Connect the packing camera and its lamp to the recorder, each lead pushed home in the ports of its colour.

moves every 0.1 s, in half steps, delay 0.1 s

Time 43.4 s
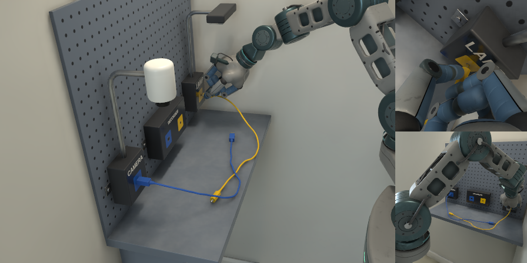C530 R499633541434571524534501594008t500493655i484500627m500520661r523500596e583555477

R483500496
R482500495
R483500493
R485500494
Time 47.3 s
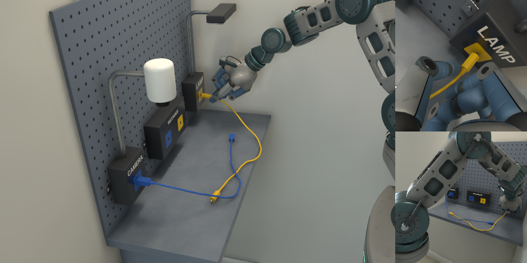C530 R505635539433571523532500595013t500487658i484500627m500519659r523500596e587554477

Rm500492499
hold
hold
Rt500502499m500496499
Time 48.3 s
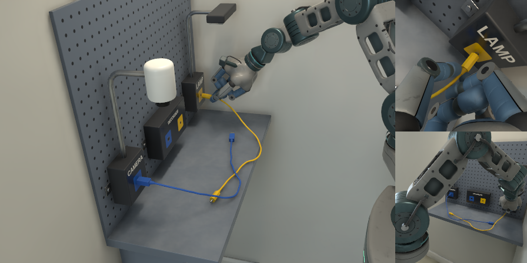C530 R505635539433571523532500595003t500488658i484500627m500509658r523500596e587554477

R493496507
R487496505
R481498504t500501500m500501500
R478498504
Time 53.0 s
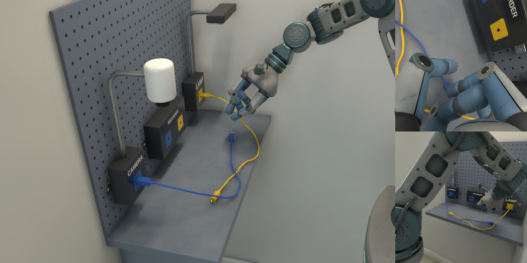C530 R516632499433571478468500595019t500480657i486500631m500518658r523500597e597550473

R487520430498460499500
R484522431500460500500
R484522428500460500500
R484522431500462500500e465522508
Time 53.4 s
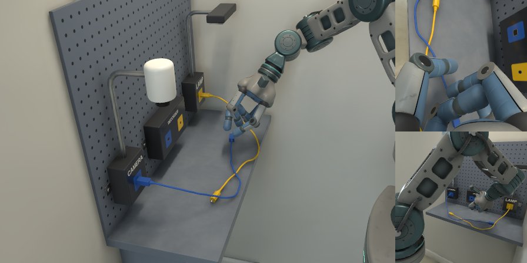C530 R513636484442571459443500582019t500480657i486500631m500518658r523500597e590553475

R483522433500462500500
R484522431498462499500
R482520432498462499500
R483520440500466500500
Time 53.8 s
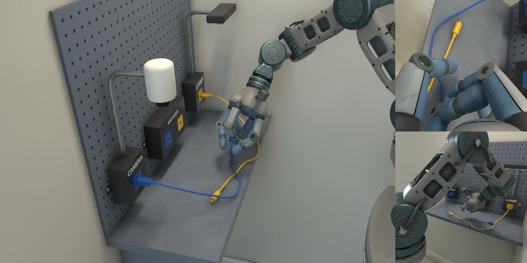C530 R510641469456571445422500563019t500480657i486500631m500518658r523500597e581557476

R488514453500474500500
R493510468500484500500
R496504485500492500500
hold
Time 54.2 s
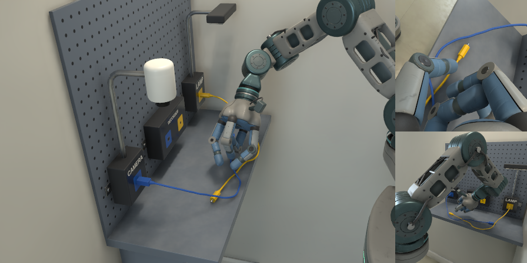C530 R508644460466571438413500549019t500480657i486500631m500518658r523500597e576559475

R500500500
hold
R499502497
R494508488497500501500
R486516478495500504500
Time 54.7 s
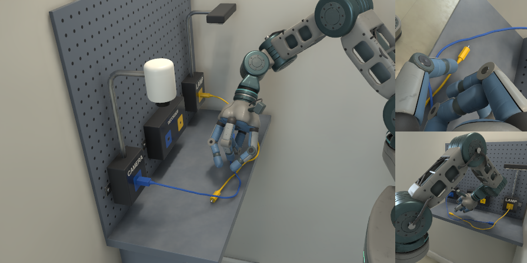C530 R508644459466571438412500548019t500480657i486500631m500518658r523500597e575560475

R476526464492500504500
R471532454489500505500
R471536454489500505500
R476536464492500504500
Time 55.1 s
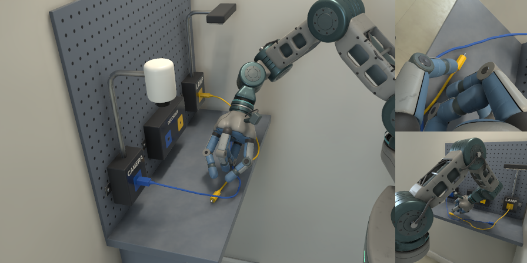C530 R502650451464565433412501548019t500480657i486500631m500518658r523500597e568564476

R486532478
R495526489
R499518497
R500510500
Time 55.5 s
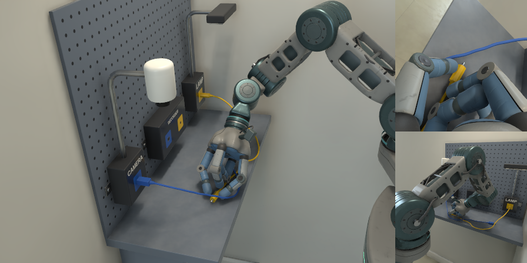C530 R500656447464563432412501548019t500480657i486500631m500518658r523500597e565567476

hold
Ri495500496
Ri494500495m500501499
hold
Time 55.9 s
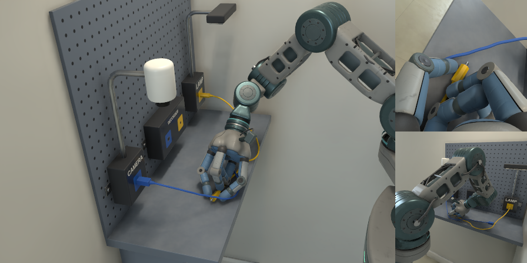C530 R500656447463563432412500548019t500480657i486500631m500518658r523500597e565567476

Ri494500494
Ri494500494
hold
Ri497500497m500500501
Rt500506500i498500498m500495500
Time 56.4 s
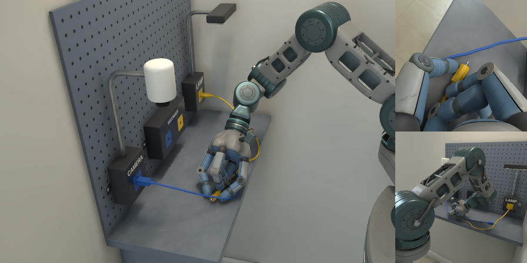C530 R500657447463564432412501548020t500480657i485500631m500519657r523500597e565567476

Rt500509499
Rm500495500
Rt500505499m500495500
hold
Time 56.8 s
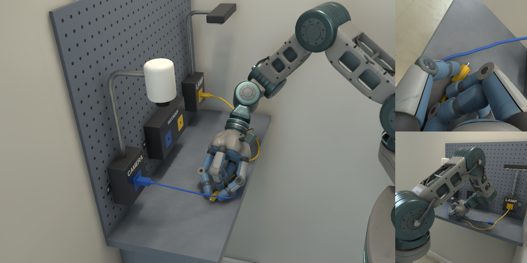C530 R500656447463563432412500548011t500485658i486500631m500516658r523500597e565567476

R500504500m500495500
Rm500494499
hold
Ri498500498m500494498
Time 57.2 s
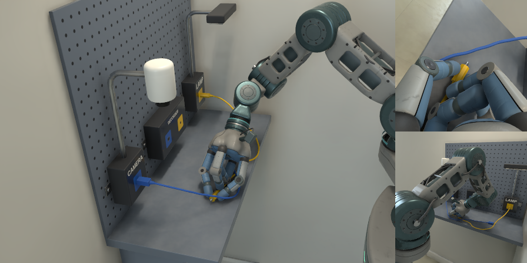C530 R500656447463563432412500548011t500485658i486500631m500514659r523500597e565567476

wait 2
R501502498
R501498498i498500498
R501488498
R498476499500500500500
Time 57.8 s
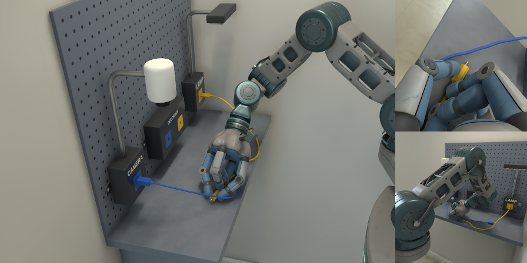C530 R500656447463563432412500548011t500485658i486500631m500515660r523500597e566567476

R500474500m500493497
R500478500e513494495
hold
Rm500493498
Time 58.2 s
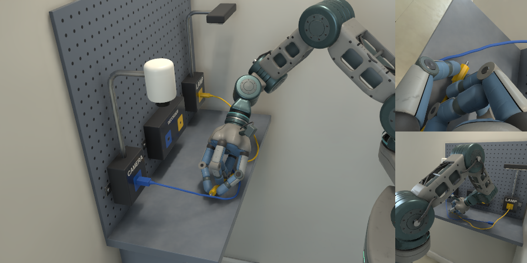C530 R500651447463563432412500548011t500485658i486500631m500515660r523500597e568565475

R500500500
hold
hold
hold
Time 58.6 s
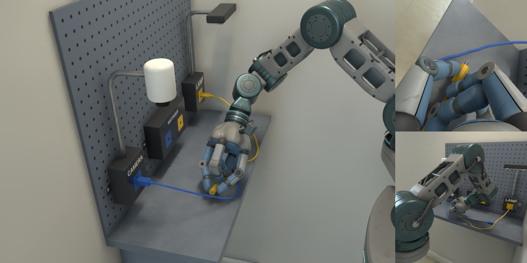C530 R500651447463563432412500548011t500485658i486500631m500515660r523500597e568565475

R499498504500506500500
R499494512500512500500
R500490522501522498500
R498488530499530497500
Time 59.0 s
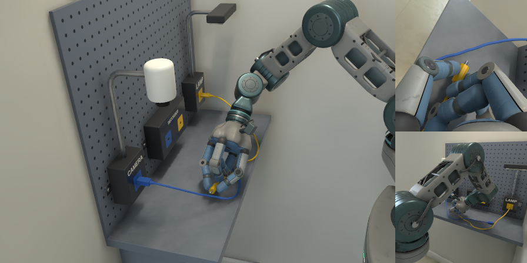C530 R500650449459563434415500553011t500485658i486500631m500515661r523500597e570563474

R499486536499536497500
R499486536502538497500
R498484538502538497500
R497484537502538497500
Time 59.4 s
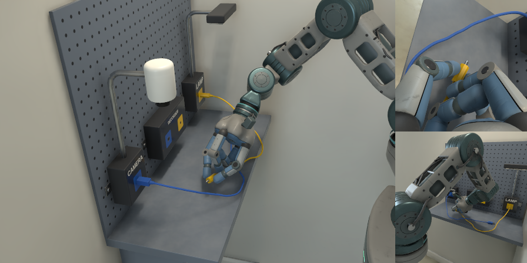C530 R499647456445565447432502573011t500485658i486500631m500515661r523500597e578557471

R497484537502538497500
R498484535502538497500
R498484535502538497500
R497484537502538497500
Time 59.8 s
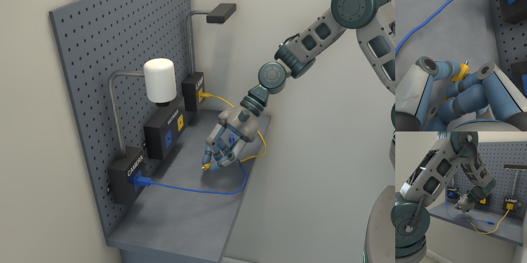C530 R498644465434567465455502589011t500485658i486500631m500515661r523500597e584551466

R496484538501538496500
R494484540499538497500
R495484543501538498500
R494484544502538497500
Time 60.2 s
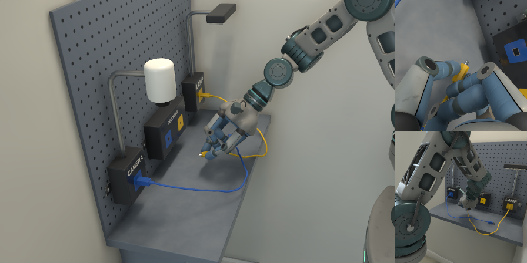C530 R497641474429568484481503598011t500485658i486500631m500515661r523500597e587546460

R492482543502538497500
R494482544502538497500
R494482544502538497500
R493484546502538497500
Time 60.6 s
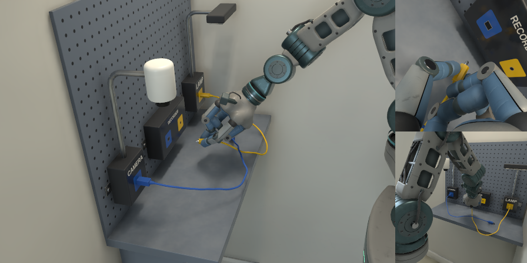C530 R496637484429570505509502600011t500485658i486500631m500515661r523500597e588543455

R489484544502536497500
R486484541501534496500
R482488534502526497500
R476492525501516498500
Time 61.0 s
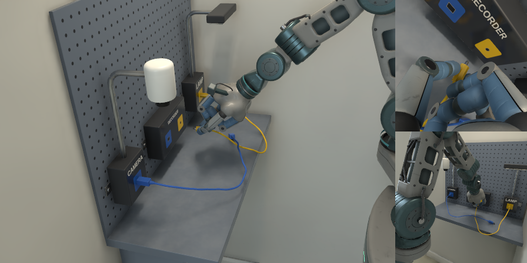C530 R494634493434572523534501594011t500485658i486500631m500515661r523500597e585541451

R478496514501508498500e485508504
R483498510
hold
hold
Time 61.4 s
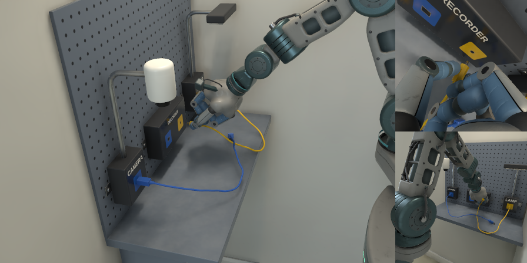C530 R490633496436572527539500592011t500485658i486500631m500515661r523500597e582543452

hold
R500500500
hold
R494500501
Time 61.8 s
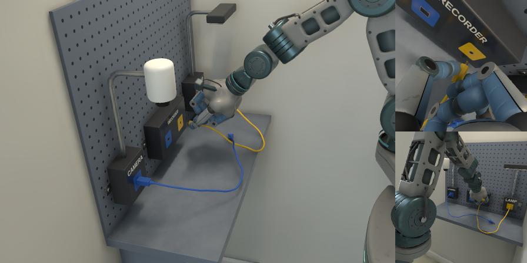C530 R490633496436572527538500592011t500485658i486500631m500515661r523500597e582543452

R492500502
R488500504500498500500
R485500504
R485498504
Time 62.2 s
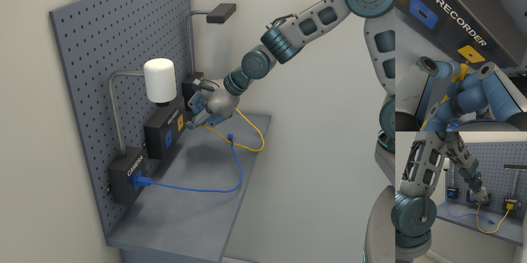C530 R488634497436572526538500593011t500485658i486500631m500515661r523500597e580543453

R486500503500498500500
R491500503
hold
R497498501
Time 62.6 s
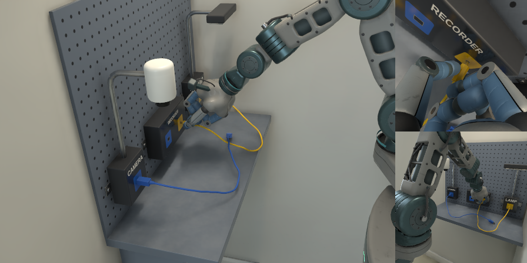C530 R485634498436572525537500593011t500485658i486500631m500515661r523500597e579544454

hold
hold
hold
Rt500503499i499500500m500496498
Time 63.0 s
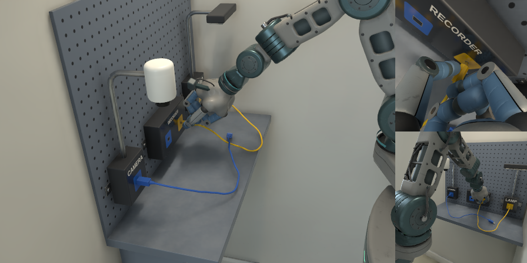C530 R485633498436572525537500593011t500485658i486500631m500515661r523500597e579544454

Rt500521490i495500491m500488493
hold
Rt500518491i495500492m500485493
Rt500511495m500479490
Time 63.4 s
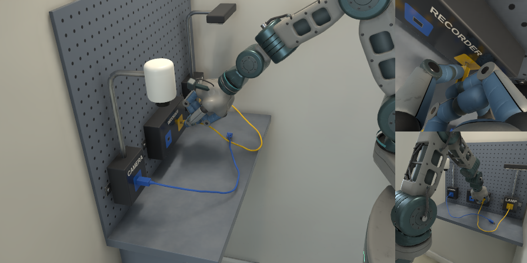C530 R485633497435572525537500593008t500494655i485500627m500521662r523500596e579544454

Rt500508496m500477489
R502500501
hold
hold
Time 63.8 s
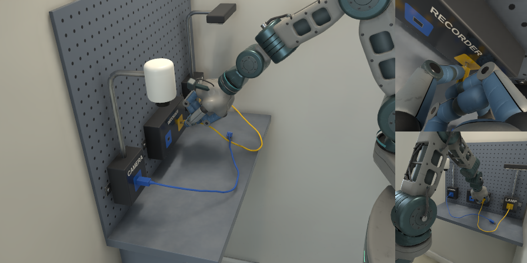C530 R485633498435572525537500593008t500494656i485500627m500521662r523500596e579544454

hold
R496500495
R491500489
R488500489
R485500494
